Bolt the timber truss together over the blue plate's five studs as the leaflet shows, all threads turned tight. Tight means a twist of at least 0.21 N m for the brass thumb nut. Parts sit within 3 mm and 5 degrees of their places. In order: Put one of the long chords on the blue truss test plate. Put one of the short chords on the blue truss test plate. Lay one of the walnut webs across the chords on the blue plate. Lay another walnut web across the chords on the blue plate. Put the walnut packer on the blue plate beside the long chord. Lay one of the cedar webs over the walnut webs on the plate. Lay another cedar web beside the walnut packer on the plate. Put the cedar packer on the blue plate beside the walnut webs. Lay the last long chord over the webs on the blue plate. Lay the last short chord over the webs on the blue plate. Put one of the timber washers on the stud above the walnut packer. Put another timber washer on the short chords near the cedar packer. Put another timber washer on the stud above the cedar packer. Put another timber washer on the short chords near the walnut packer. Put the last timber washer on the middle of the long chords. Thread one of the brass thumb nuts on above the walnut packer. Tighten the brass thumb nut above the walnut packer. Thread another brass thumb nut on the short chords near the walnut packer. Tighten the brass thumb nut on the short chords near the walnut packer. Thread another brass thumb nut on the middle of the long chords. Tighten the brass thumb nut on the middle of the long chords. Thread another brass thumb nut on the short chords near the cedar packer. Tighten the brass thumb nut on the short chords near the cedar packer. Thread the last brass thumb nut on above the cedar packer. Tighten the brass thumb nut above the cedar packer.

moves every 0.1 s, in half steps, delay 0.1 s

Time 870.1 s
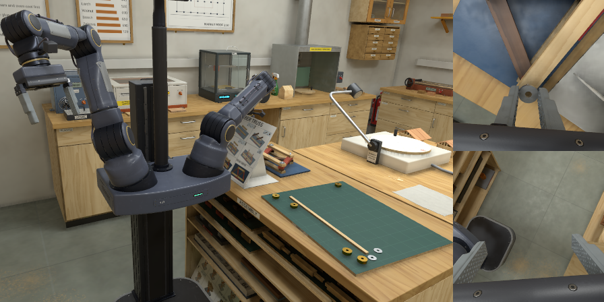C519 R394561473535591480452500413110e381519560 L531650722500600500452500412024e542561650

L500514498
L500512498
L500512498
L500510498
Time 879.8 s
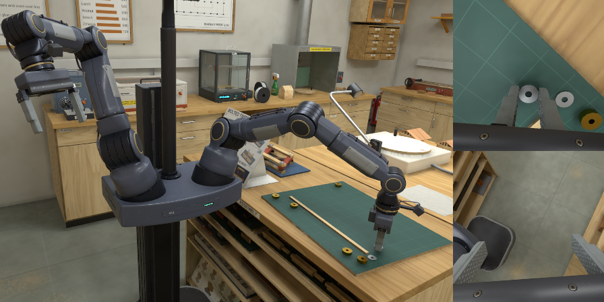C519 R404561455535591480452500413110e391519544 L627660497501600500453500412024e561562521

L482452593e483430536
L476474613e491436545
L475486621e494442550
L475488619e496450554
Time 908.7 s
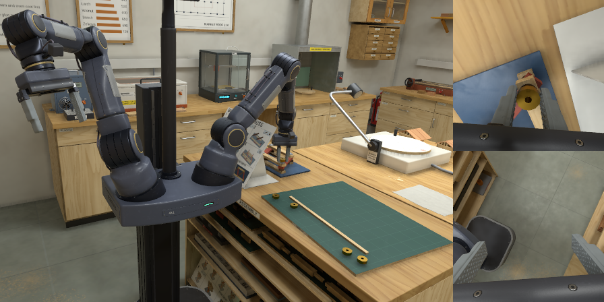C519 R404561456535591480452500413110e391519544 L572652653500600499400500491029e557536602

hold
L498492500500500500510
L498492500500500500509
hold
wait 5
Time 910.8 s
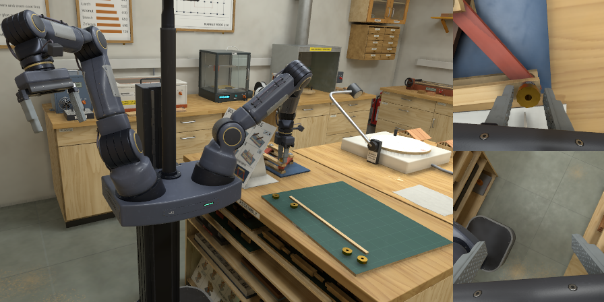C519 R404561456535591480452500413110e391519544 L572651653500600499552500415038e568543593

L498500498500388500500
L500500498498390500500e525526481
L500500500498386500500
L500500500500386500500
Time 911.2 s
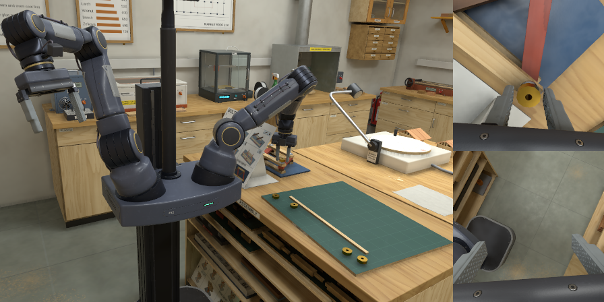C519 R404561456535591480452500413110e391519544 L572651653500600499599500483038e573549589

L498498500500390500500e523528483
L498500500500388500500
L500500500498388500500
L498500498498386500500
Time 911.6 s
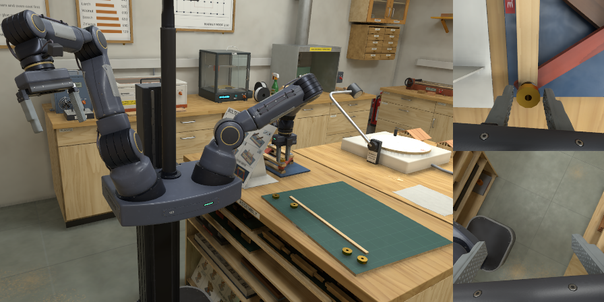C519 R404561456535591480452500413110e391519544 L572651653501600500578500562038e577554586

L498500498500388502500e519532484
L498500498500388502500
L500500500500388500500e516532489
L498500500500386500500
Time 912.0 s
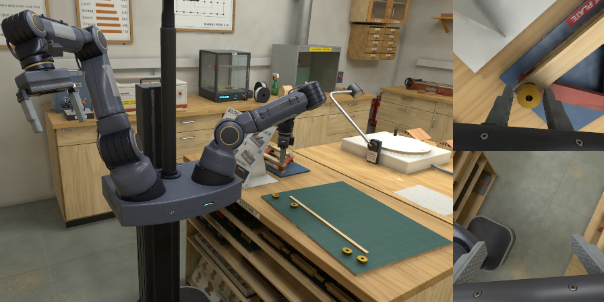C519 R404561456535591480452500413110e391519544 L572651653500600500506500600038e581561583

L500500500500386500500
L500500500500386500500e513528491
L498498500498396500500
L498498500500436500500
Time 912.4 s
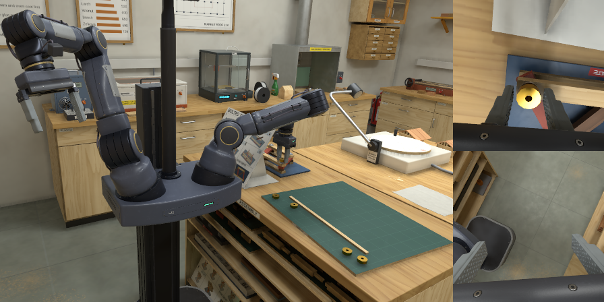C519 R404561456535591480452500413110e391519544 L572652653500600499430500572038e583566581

hold
L498500498
hold
hold
hold
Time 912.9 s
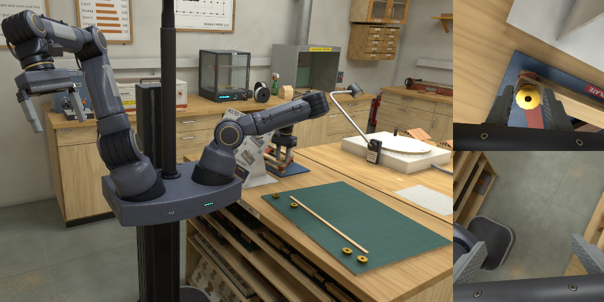C519 R404561456535591480452500413110e391519544 L572652653500600500424500565038e584567581

L500498500500500500485
hold
hold
hold
hold
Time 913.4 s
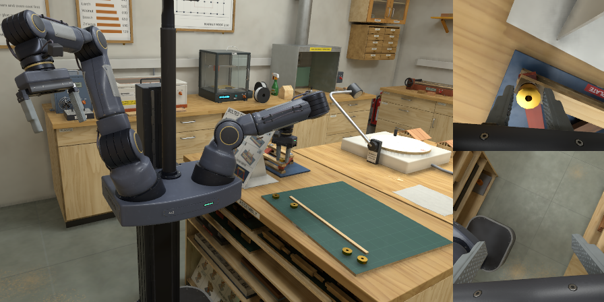C519 R404561456535591480452500413110e391519544 L572652653500600500424500565030e584567581

hold
L498500498500526498500e500500500
L498500498500570498492
L498500498500602500500
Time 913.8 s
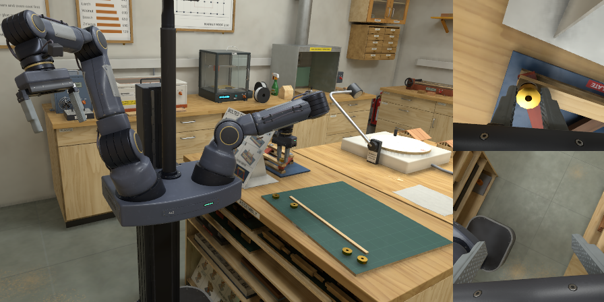C519 R404561456535591480452500413110e391519544 L572652653501600500441500581029e583566581

L498500498500614500500e488474511
L498500498500616500500
L498500498500614500500e488474511
L498500498500616498500
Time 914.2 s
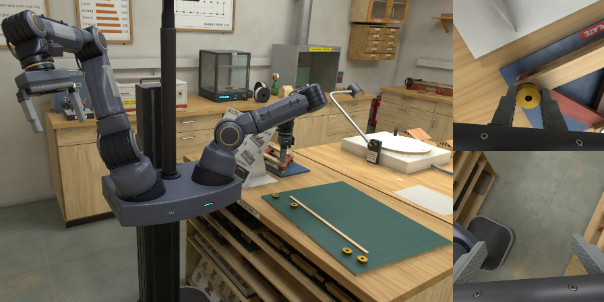C519 R404561456535591480452500413110e391519544 L572652653500600500522500598029e580560583

L498500498502616498500
L498500498502616500500e482474512
L498500498500612500500
L498500498500612500500
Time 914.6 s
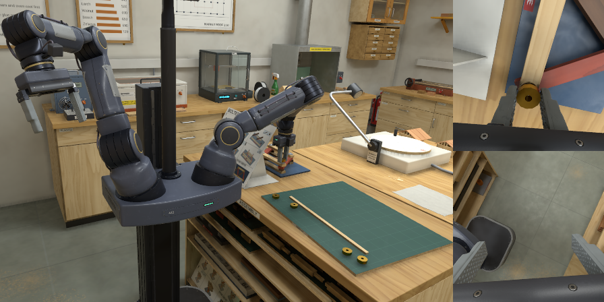C519 R404561456535591480452500413110e391519544 L572652653500600500588500547029e576554586

L498500498500616498500e481474516
L498500498500616498500
L498500498502616498500
L498500498502616498500
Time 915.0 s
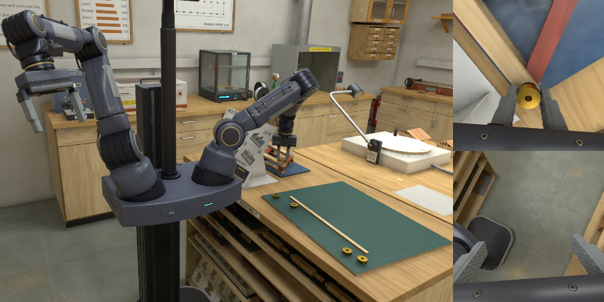C519 R404561456535591480452500413110e391519544 L572652653500600500593500463029e572548590

L498500498500614500500e481478518
L498500498500616500500
L498500498500614500500
L498500498500612500500
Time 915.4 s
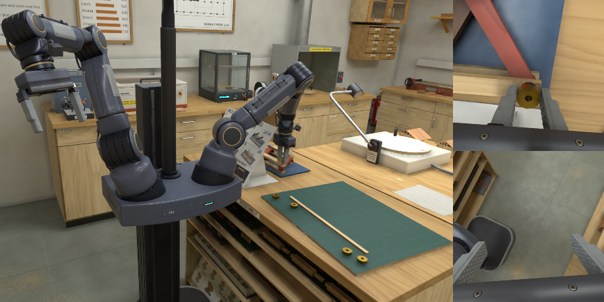C519 R404561456535591480452500413110e391519544 L572652653500600500533500406029e567543594

L500500498500614500500e479486516
L500500498500616498500
L500498498500612498500
L498498498502614498500
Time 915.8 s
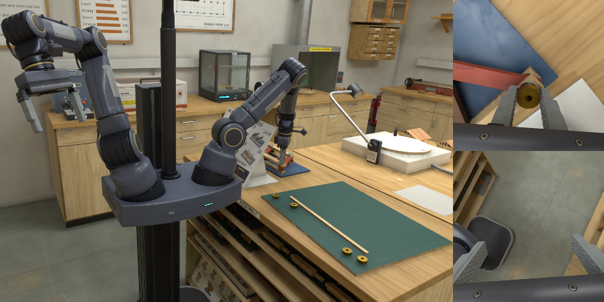C519 R404561456535591480452500413110e391519544 L572652653500600499451499413029e562539598

L498498498502616498500
L498498498502616500500e484490513
L500498498502616500500
L500498498500588498500
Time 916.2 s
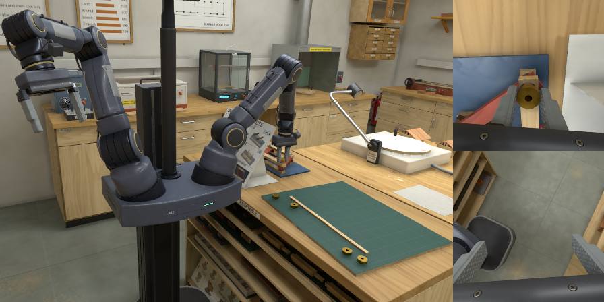C519 R404561456535591480452500413110e391519544 L572652654500600500402500480029e558537601

L500498498500544498500
hold
hold
L500498498500500500510
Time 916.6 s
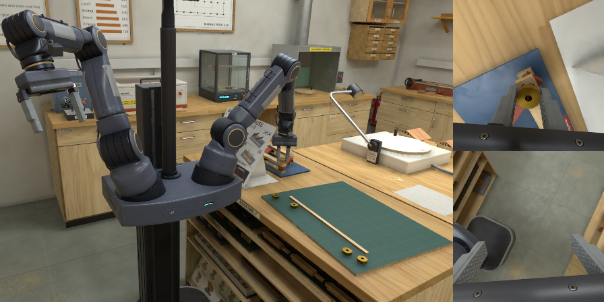C519 R404561456535591480452500413110e391519544 L572652653500600500400500500029e557536602

L498498498500500500509
hold
hold
L500498500
hold
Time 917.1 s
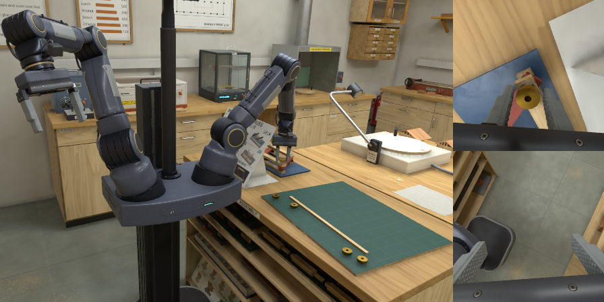C519 R404561456535591480452500413110e391519544 L572652653500600500400500500038e557536602

L500500500500492498500
L498500498500454500500
L498498498500412500500
L500498498500390500500
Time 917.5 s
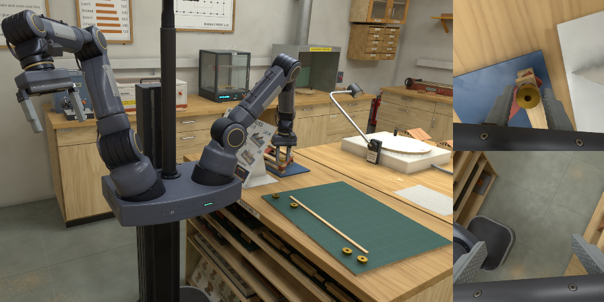C519 R404561456535591480452500413110e391519544 L572652653500600500406500467038e558537601

L500500500500386500500e525514481
L500500500498386500500
L500500500498388500500
L498498500500386502500
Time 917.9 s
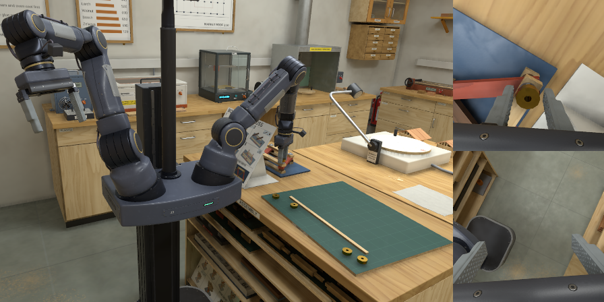C519 R404561456535591480452500413110e391519544 L572652654501600500463500407038e563540597

L498498498498386502500
L500498498498388500500e525520481
L500500500500388500500
L500500500500386500500
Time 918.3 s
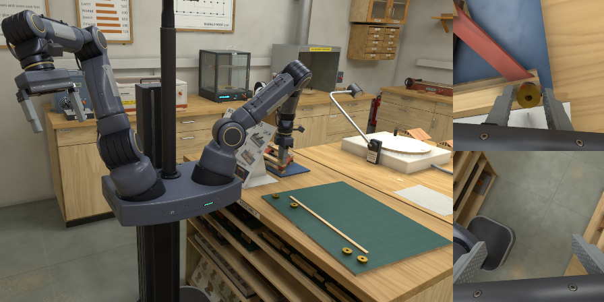C519 R404561456535591480452500413110e391519544 L572652653500600500545500411038e568543593

L498500498498388500500
L498500498498388500500e525526481
L500498500500388502500
L500498500500390502500
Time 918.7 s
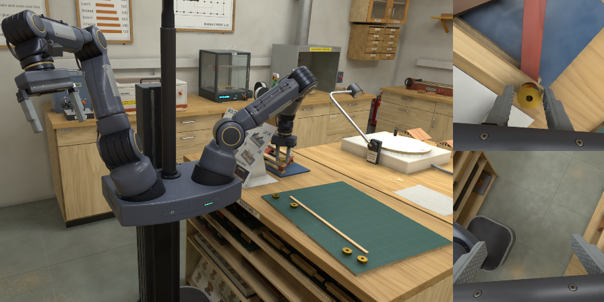C519 R404561456535591480452500413110e391519544 L572652653500600500597500475038e573549589

L500500500500388500500
L498500500500386500500e521530484
L498500498498386500500
L500500498498388500500
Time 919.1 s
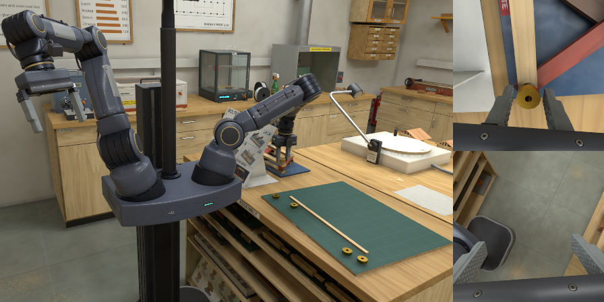C519 R404561456535591480452500413110e391519544 L572652653500600500584500555038e577555586

L500498500500386500500e519530484
L498498498500386500500
L498500498500386500500
L498500500500386500500e514530489
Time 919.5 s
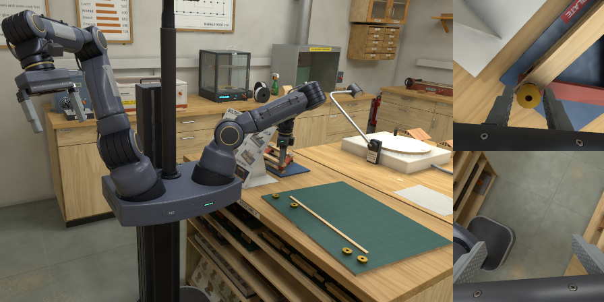C519 R404561456535591480452500413110e391519544 L572652653500600500514500599038e581560583

L500500500500386500500
L500498498498386500500e514530489
L498498500498396500500
L498500500500434500500
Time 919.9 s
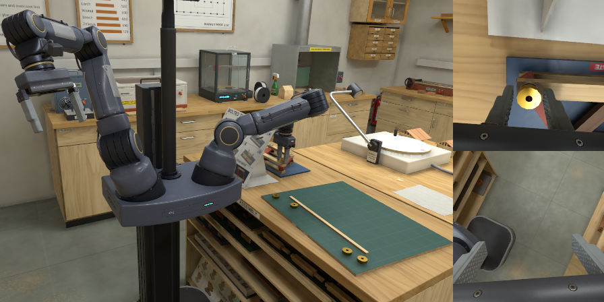C519 R404561456535591480452500413110e391519544 L572652653500600499436501577038e583567581

hold
hold
L500498500500500500500
hold
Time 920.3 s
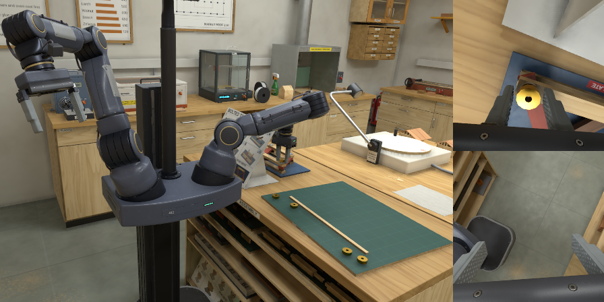C519 R404561456535591480452500413110e391519544 L572652653501600500429501570038e584567581

hold
L498500500500500500485
hold
L498498498
hold
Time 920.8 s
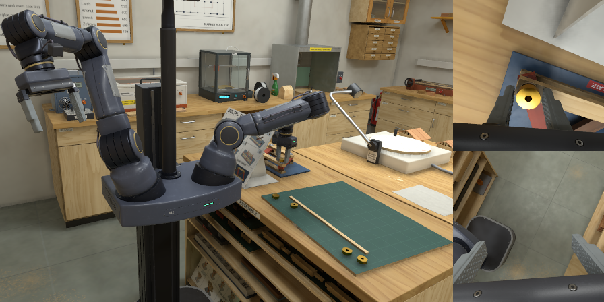C519 R404561456535591480452500413110e391519544 L572652653500600500429501570030e584567581

hold
hold
L498498498500508500492
L498498498500548500500
L498498498500590500500e493482505
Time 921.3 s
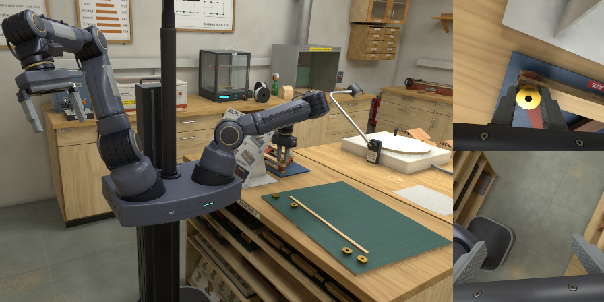C519 R404561456535591480452500413110e391519544 L572652653500600500434501575029e583566581

L498498498502608500500
L498498498502612498500e487474509
L498498498500614498500
L498498498500614500500
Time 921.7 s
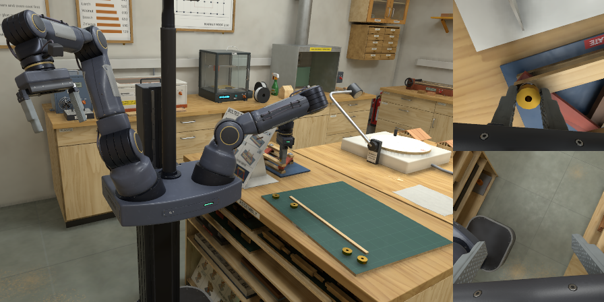C519 R404561456535591480452500413110e391519544 L572652653501600500508500600029e581561583

L498498498502612500500e485472509
L498498498502612498500
L498498498500612498500
L498498500500614500500e482474514
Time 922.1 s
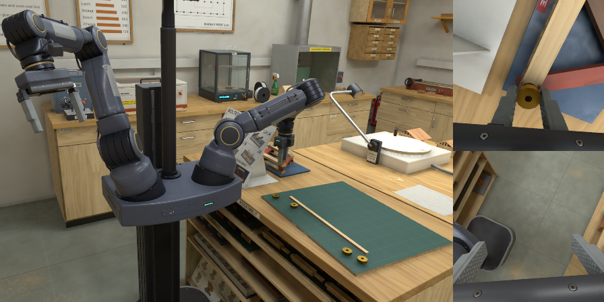C519 R404561456535591480452500413110e391519544 L572652653500600500580500561029e577554586

L498498500502612500500
L498498500502614498500
L498498498500614498500e479474516
L498498498500612498500
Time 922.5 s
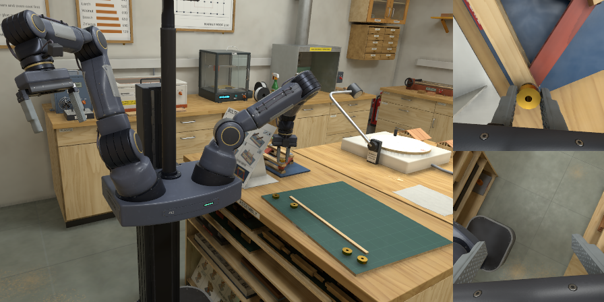C519 R404561456535591480452500413110e391519544 L572652653500600500598500480029e573549589

L500498498500612498500
L500498498500610498500
L500498498500610498500
L500498500500614498500e479480516
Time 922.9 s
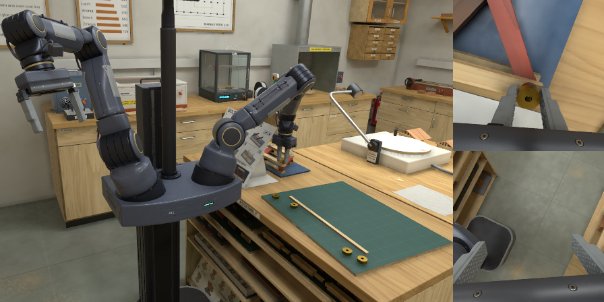C519 R404561456535591480452500413110e391519544 L572652653500600500551500414029e568543594

L500498500500614498500
L500498498500612498500
L500498498500610498500
L500498498502614498500
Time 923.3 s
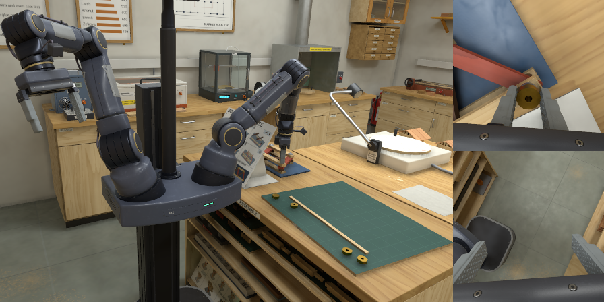C519 R404561456535591480452500413110e391519544 L572652653500600499469499405029e563540598

L500498498502612498500
L500498498502612500500e484490511
L500498498502612500500
L500498498500606498500
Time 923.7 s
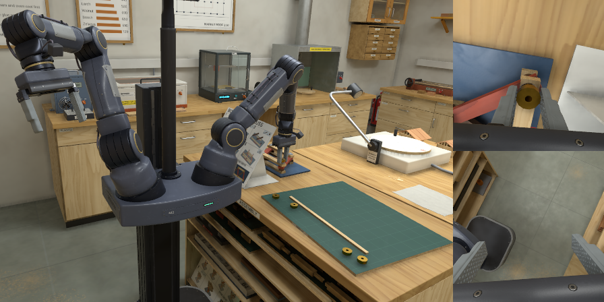C519 R404561456535591480452500413110e391519544 L572652654500600500408500461029e559537601

L500498498500564498500
L500498498500522498500
hold
hold
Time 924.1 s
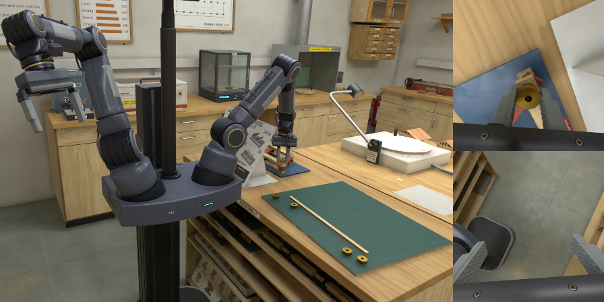C519 R404561456535591480452500413110e391519544 L572653654500600500400500499029e557537602

L500498498500500498510
L500498498500500498509
hold
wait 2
L498498500
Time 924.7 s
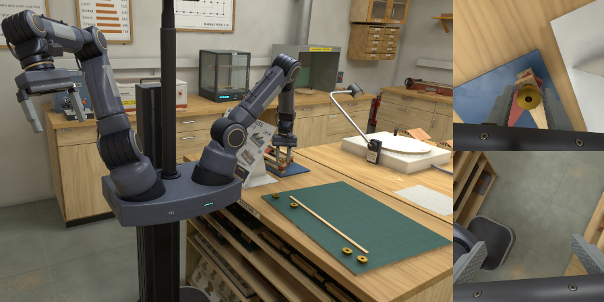C519 R404561456535591480452500413110e391519544 L572652653500600499400500499038e557536602

L498498500500492500500
L498498500500454500500
L500498498500412500500
L500500498500390502500
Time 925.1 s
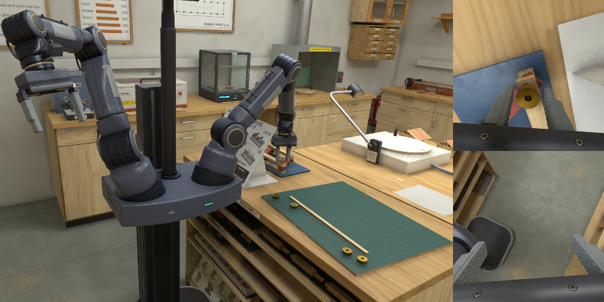C519 R404561456535591480452500413110e391519544 L572652653501600500406501466038e558537601

L500500500498386502500e527516480
L500500500498386500500
L500498500500386500500
L498498498500388500500
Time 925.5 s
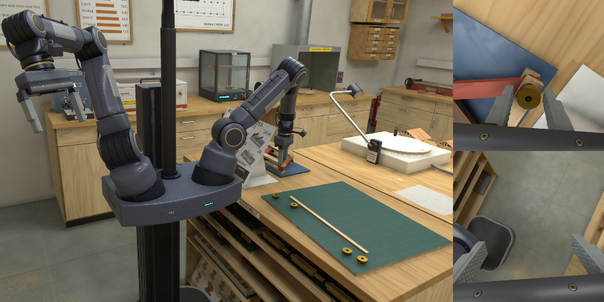C519 R404561456535591480452500413110e391519544 L572652653500600500463500407038e563540597

L498500498500388500500e525518481
L498500500498388502500
L500500500498386502500
L500498500500386500500
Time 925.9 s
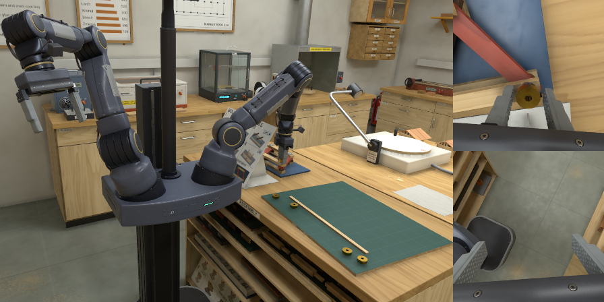C519 R404561456535591480452500413110e391519544 L572652654500600499545500411038e568544593

L500498498500386500500e522524479
L498500498498388500500
L498500500500388500500
L498498500500386500500e523526481
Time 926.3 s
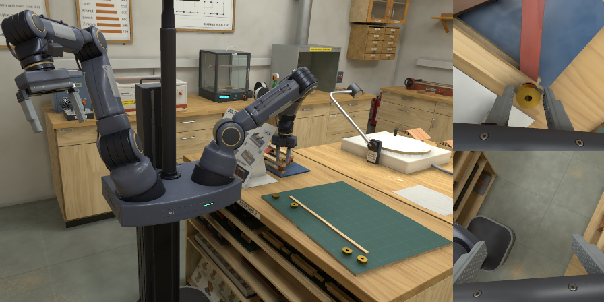C519 R404561456535591480452500413110e391519544 L572652654500600500597500475038e573549589

L500498498498386500500
L500500500498386500500
L500500500500386500500
L498500500500388502500e521530482
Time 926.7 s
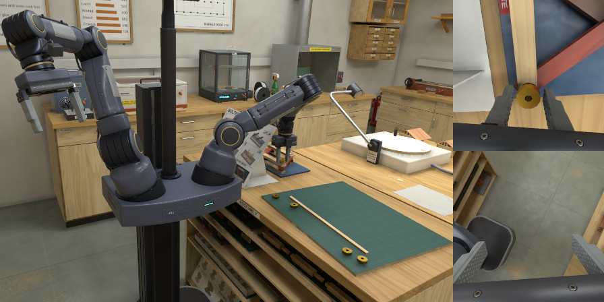C519 R404561456535591480452500413110e391519544 L572652653501600500583500556038e577555586

L498498498500388500500
L500500498500388500500e518530486
L498500500498386500500
L498500500498388500500e515530491
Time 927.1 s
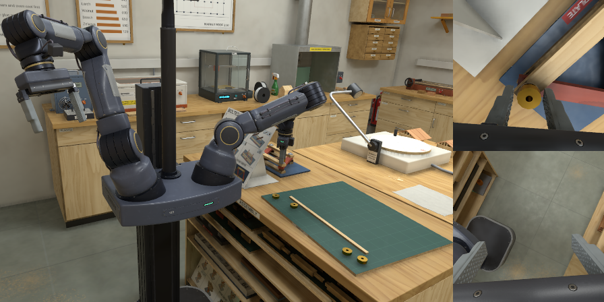C519 R404561456535591480452500413110e391519544 L572652653500600499513500599038e581561583

L498498500500386500500
L500498498500388500500e512528489
L500498498500396500500
L498500500500434500500
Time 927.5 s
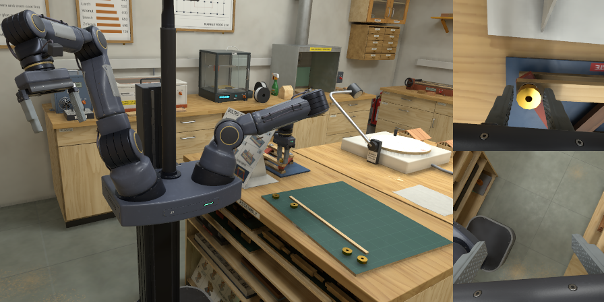C519 R404561456535591480452500413110e391519544 L572652653501600500437500578038e584567581

L498500500500474500500
hold
hold
L500498500500502500485
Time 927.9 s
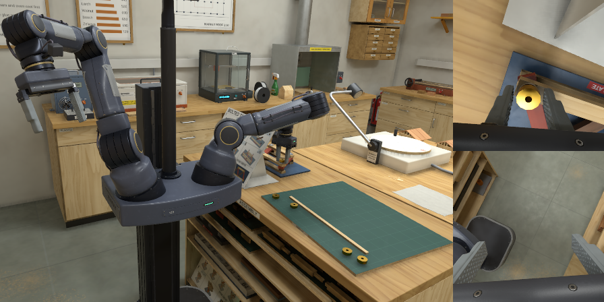C519 R404561456535591480452500413110e391519544 L572652653501600500428500570038e584567581

hold
L498498500500500500500
hold
hold
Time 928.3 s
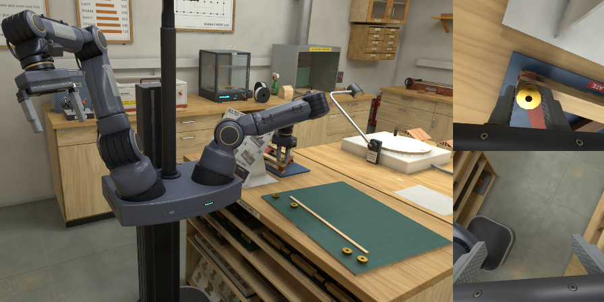C519 R404561456535591480452500413110e391519544 L572652653500600500429500570029e584567581

hold
L498498498500508500500
L498498498500546500492
L498498498500588500500e493484505
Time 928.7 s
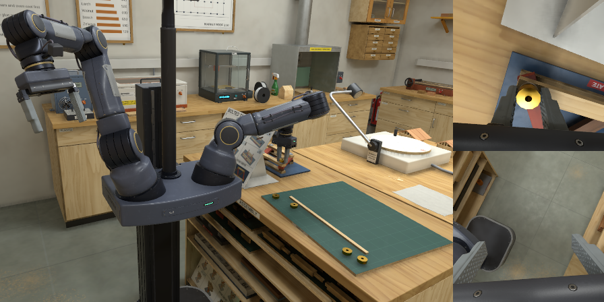C519 R404561456535591480452500413110e391519544 L572652653500600500439500580029e583566581

L498498498500608500500
L498498498502614498500
L498498498502614498500e487474509
L498498498500612500500
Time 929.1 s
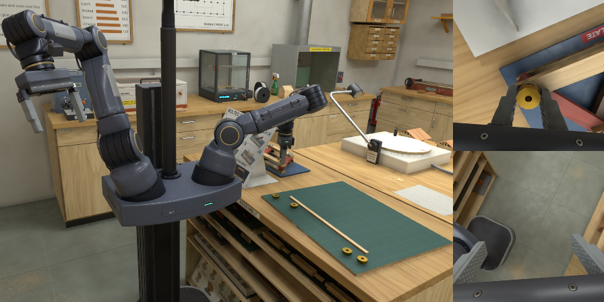C519 R404561456535591480452500413110e391519544 L572652653501600500518500598029e581561583

L498498498500612500500
L498498498502612500500
L498498498502612498500e484474511
L498498498500612498500
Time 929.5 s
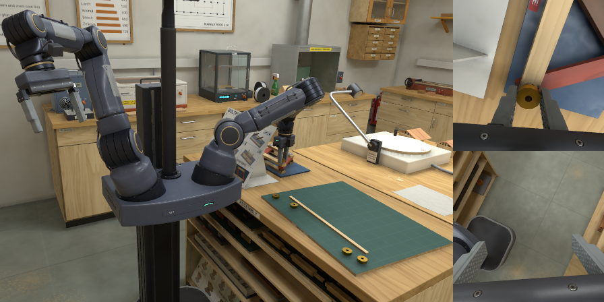C519 R404561456535591480452500413110e391519544 L572652653500600500585500552029e577555586

L498498498500614500500
L498498498500614500500
L498498498502614498500e479474516
L498498498502614498500
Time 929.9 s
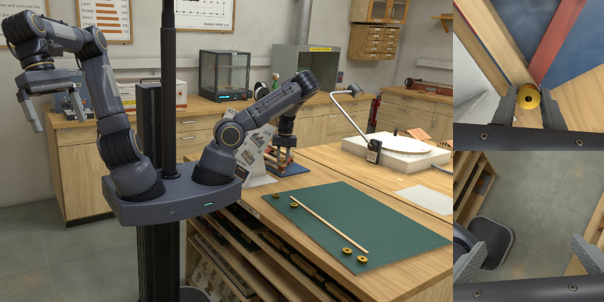C519 R404561456535591480452500413110e391519544 L572652653500600500595500470029e573549589

L498498498500612500500
L498498498500614500500
L498498498500612500500
L498498498500612500500e481482516
